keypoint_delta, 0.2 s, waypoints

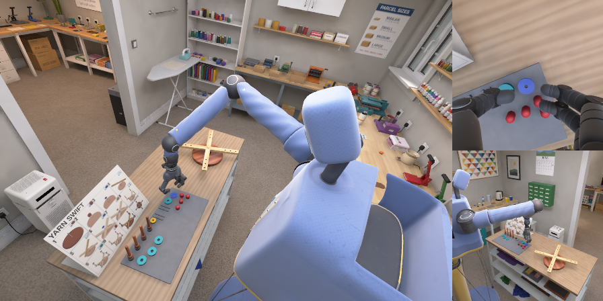R -191 1023 793, 0 100 0, 69 0 73, 42, tips 0 -33 159, 15 31 160, -15 31 160. Base. Camera 1093, 8 65 76, 99 -13 0

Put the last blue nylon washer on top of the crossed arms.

R500500498515499486488499515t500500500i500500500m500500500 B500501500
